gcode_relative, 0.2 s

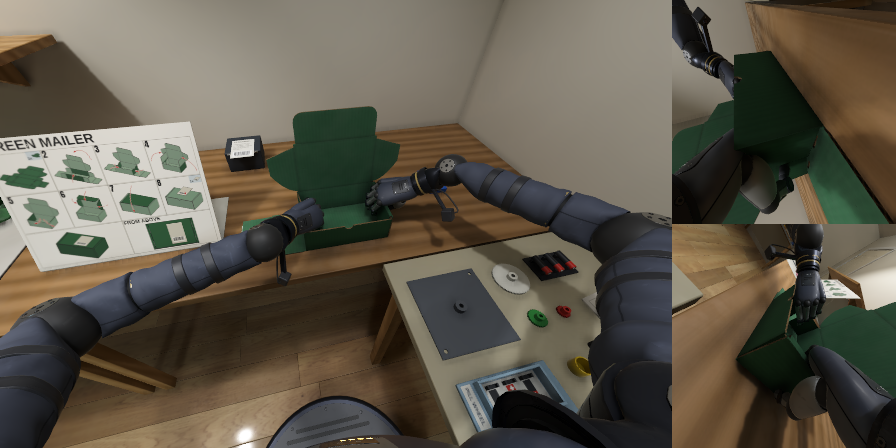R 600 -233 20, 38 14 -92, 3 99 17, 3, tips 15 40 122, 20 58 124, 4 60 125, -12 62 121, -27 64 110. L 611 -20 41, 87 10 -49, -11 99 -1, 0, tips 17 -37 107, 20 -50 108, 7 -45 63, -10 -43 56, -22 -42 51. Base. Head -11 47. Camera 126 -14 515, 67 -13 -73, -19 -98 0

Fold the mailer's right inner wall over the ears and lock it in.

T1 G91 G1 X0.0 Y1.8 Z-1.8 A-2.3 B-3.6 C-0.7 S0.1
T1 M100 (thumb) -0.6 -6.0 5.8
T1 M100 (index) 0.5 2.8 2.4
T1 M100 (middle) 0.0 1.8 1.0
T2 G91 G1 X0.0 Y-1.0 Z0.9 A0.0 B0.8 C-0.8 S0.0
T2 M100 (thumb) -2.2 10.6 9.4
T2 M100 (index) -2.8 -8.9 10.2
